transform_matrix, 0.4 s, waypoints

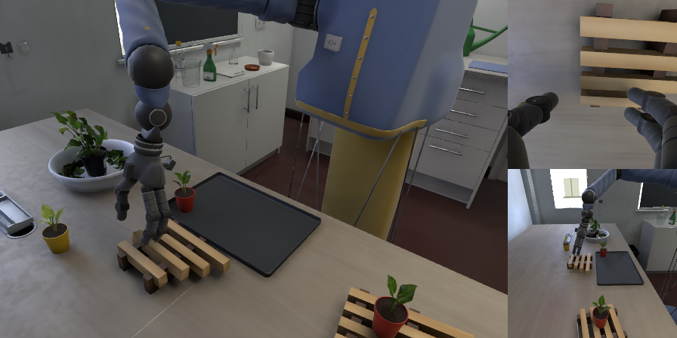R 828 -42 100, 30 5 -95, -16 99 0, 94, tips 0 -59 176, 15 57 178, -15 57 178. Camera 1048 593 626, -58 -63 -51, -75 66 4
matrix: -0.938 -0.163 0.305 0.828 -0.154 0.987 0.053 -0.042 -0.309 0.003 -0.951 0.100; gripper: 0.094; thumb: 0.000 -0.059 0.176; index: 0.015 0.057 0.178; middle: -0.015 0.057 0.178

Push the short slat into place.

matrix: -0.937 -0.155 0.312 0.830 -0.147 0.988 0.049 -0.042 -0.316 0.000 -0.949 0.095; thumb: 0.000 -0.060 0.176; index: 0.015 0.058 0.178; middle: -0.015 0.058 0.178
